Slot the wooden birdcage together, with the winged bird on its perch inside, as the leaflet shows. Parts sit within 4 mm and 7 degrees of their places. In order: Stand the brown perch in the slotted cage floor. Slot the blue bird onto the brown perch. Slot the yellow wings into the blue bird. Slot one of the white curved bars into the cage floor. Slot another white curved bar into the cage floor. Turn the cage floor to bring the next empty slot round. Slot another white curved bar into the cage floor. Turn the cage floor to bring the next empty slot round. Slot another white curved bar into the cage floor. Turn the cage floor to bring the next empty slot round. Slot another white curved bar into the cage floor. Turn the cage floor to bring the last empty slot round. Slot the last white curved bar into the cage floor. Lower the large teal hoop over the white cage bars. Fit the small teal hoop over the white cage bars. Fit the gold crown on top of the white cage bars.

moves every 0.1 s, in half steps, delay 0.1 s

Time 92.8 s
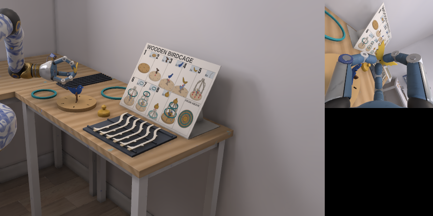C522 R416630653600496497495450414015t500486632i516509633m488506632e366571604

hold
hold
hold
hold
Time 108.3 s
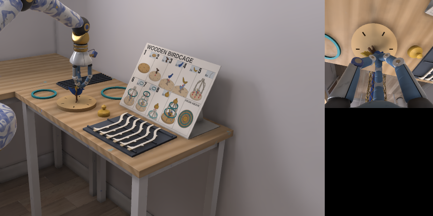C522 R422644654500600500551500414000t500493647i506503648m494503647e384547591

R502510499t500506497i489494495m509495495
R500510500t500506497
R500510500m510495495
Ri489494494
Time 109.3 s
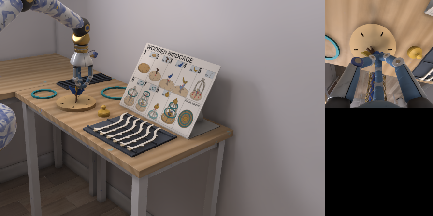C522 R423645654500600500551500414000t500492646i507503647m494502647e385547591

R500488500
R502482499
R500474500
R500470500
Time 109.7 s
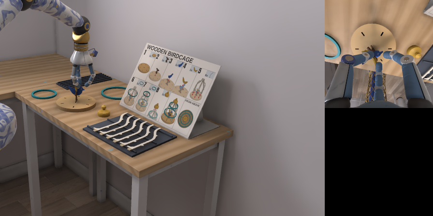C522 R423643654500600500551500414027t500478646i518510646m482511647e384546590

R499468498
R500470500
R500482500
hold
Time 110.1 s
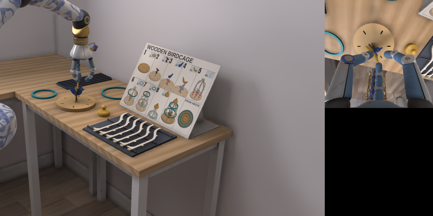C522 R423636654500600500551500414029t500477646i520511646m481511647e384543589

hold
R500500500
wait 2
R509498484
R522498462
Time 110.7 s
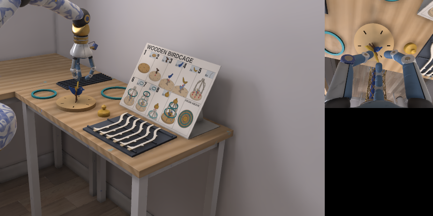C522 R423636654500600500551500414029t500477646i520511646m481511647e384543589

R540504431502496499500
R553514409500492500500
R559522398500488500500
R561526397500484500500
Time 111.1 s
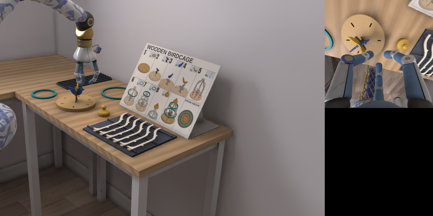C522 R430637640500600500553500415029t500477646i520511646m481511647e387536583

R562526395500480500500
R560526395500478500500
R560528393500478500500
R560530395499480498500
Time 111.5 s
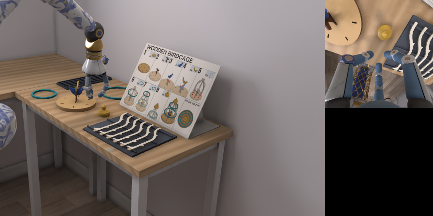C522 R443643618500600501564501423029t500477646i520511646m481511647e395532573

R558534400497486499500
R552536412498492501500
R539536434500496500500
R525532458
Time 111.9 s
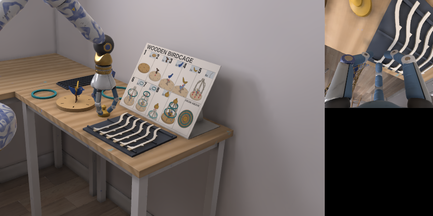C522 R455650597500600500572500431029t500477646i520511646m481511647e404532565

R513524478
R507514491
R501506497
R500502500
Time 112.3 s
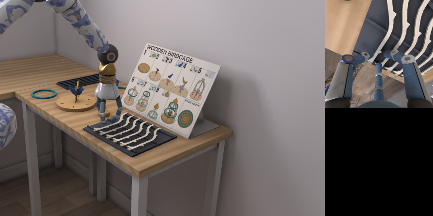C522 R458655591500600500573500431029t500477646i520511646m481511647e408534563

hold
hold
hold
R501510502
R503522503
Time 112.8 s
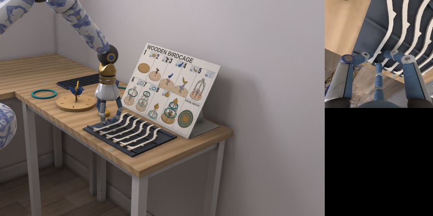C522 R459655591500600500573500431029t500477646i520511646m481511647e408534564

R504530505
R501530504
R501524502
R501514502
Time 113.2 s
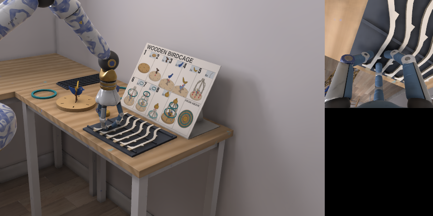C522 R459662592500600500573500431029t500477646i520511646m481511647e411538565

R500506500
hold
Rm499500500
hold
Rt500503500i498499500m502499500
Rt500505500i496498500m504498500
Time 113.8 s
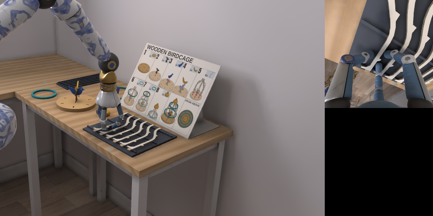C522 R459663592500600500573500431029t500477646i520511646m481511646e411539566

hold
R500502500t500505500i496498500m504497500
Rt500505500i496498500m505497500
Rt500505500i496498500
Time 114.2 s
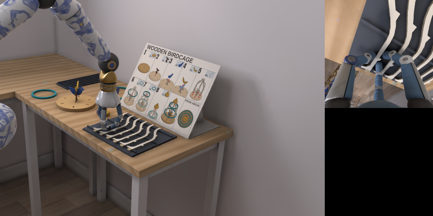C522 R459663592500600500573500431020t500483647i516509646m483510647e411539566

Rt500505500i496498500m505497500
Rt500499500i500499500m506497499
Rt500499500i501500500m506496499
Rm507496499
Rm507496499
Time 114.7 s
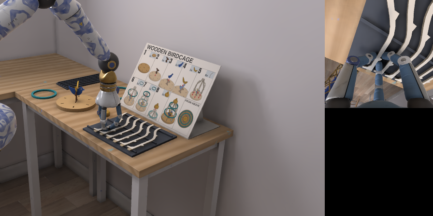C522 R459662591500600500572500431017t500485647i514508647m484509648e411539566

Rm507496499
Rm507496499
Rm508495498
Rm508495498
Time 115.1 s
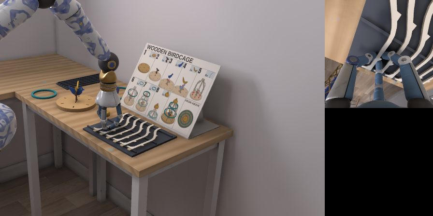C522 R459662591500600499572500431016t500484647i514508647m487508649e411539566

Rt500505498i495497498m508495496
Rt500511494i488493493m516491490
Rt500517491i482489488m519488486
Rt500518490i484489489m519487486
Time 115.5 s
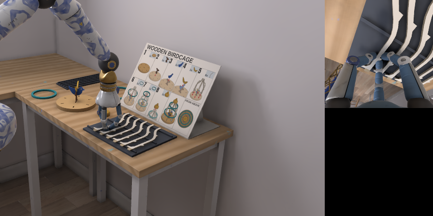C522 R459663592500600500573500431009t500486647i511507645m491506647e411539566

Rt500517491i485489490m517487487
hold
Rt500516492i486490491m517486488
hold
R500500500
R500494500
R500486500t500517491i486489491m516486488
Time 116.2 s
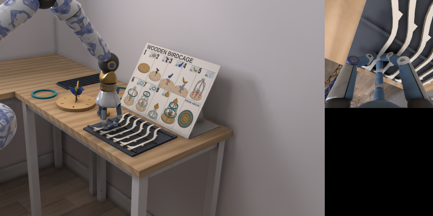C522 R459663592500600500573500431007t500486646i510506645m493506646e411539566

R500478500
R500474500
R500472500i487489491m515485488
R499472498
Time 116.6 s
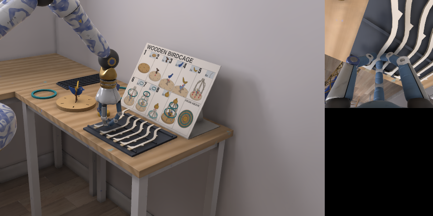C522 R459659592500600500573500431007t500486646i509506645m492506646e410537565

R500482500
R500492500
hold
Ri488488491m515484488
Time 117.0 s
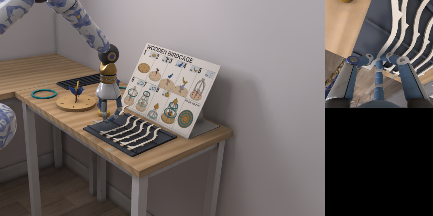C522 R459655592500600500573500431007t500486646i509506645m492505646e408535564

Rt500522487i484486488m518482484
R497492503t500530479i474481477m529477472
R494482511502498499500t500532477i472480474m530476469
R481470533506494493500i473481475
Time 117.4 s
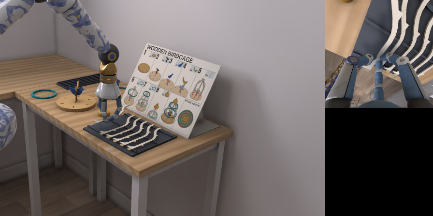C522 R459654592500600500573500431006t500486646i509505644m492505646e408534564

R467464558512488482500t500531478
R459468567520486462500
R458478563529488446500
R460488556535490446500
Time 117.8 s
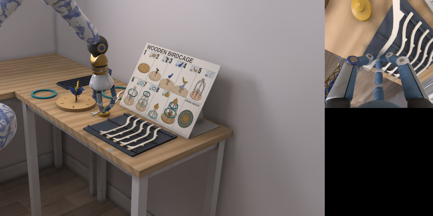C522 R454648603514599509577495436006t500486646i508505644m492505646e399527565

R464492552541492450500i474481477
R470496550551496461500e496500501
R470496550563498469500e532518500
R467498553565494469500e547542521
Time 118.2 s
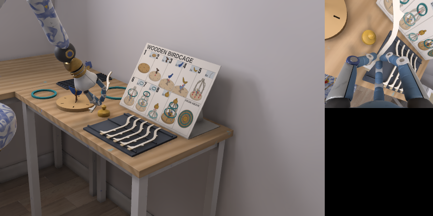C522 R447645615546581537577486437006t500486646i508505644m492505646e389523567

R468500555561488464500e547570549
R470502555558480461500i475480477m529475470e550596564
R471504554558474461500e552618568
R469506559556472468500
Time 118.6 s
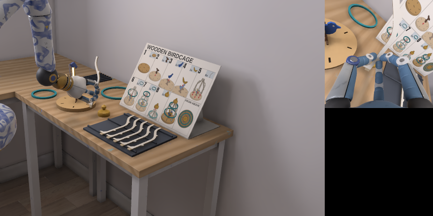C522 R440644628556544570580493440006t500486646i508505644m492505646e398535575

R467510564551472476500t500532477i476481478
R473516553536480488500
R480520538520488497500
R488518524
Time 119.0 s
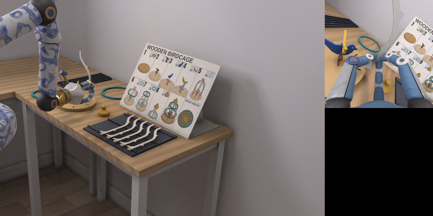C522 R433644641546508588589497454006t500486646i508505644m492505646e405558585

R494514511
R499508503500498500500
Ri477480479m528475471
hold
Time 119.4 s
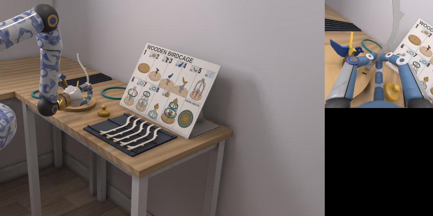C522 R432647644544504590590498456006t500486646i508505644m492505646e405563586

hold
hold
R500504500496500500500
R497510499492502501500
R497510499494502500500t500532476i478480480m527474471
